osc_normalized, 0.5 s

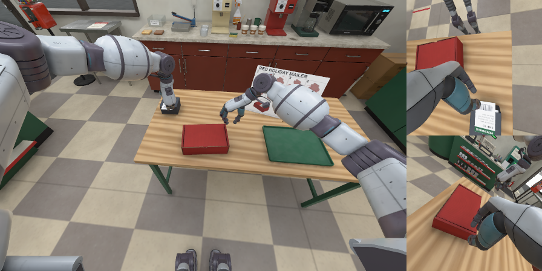R 686 -154 143, 0 0 -100, 8 100 0, 24, tips 21 36 153, 30 80 155, 6 81 155. L 811 221 163, 51 29 -81, 71 40 58, 9, tips 22 -37 153, 24 -78 155, 9 -54 93. Base. Head 0 52. Camera 137 0 715, 62 0 -79, 0 -100 0

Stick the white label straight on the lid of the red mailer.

[0.000, 0.000, 0.000, 0.000, 0.000, 0.000, 0.59, 0.000, 0.000, 0.000, 0.000, 0.000, 0.000, 0.000, 0.000, 0.000, 0.080, 0.064, -0.103, 0.042, -0.175, -0.535, 0.85, 0.000, 0.000, 0.000, 0.000, 0.000, 0.000, 0.000, 0.000, 0.000, 0.000, 0.000, 0.000, 0.000, 0.000]
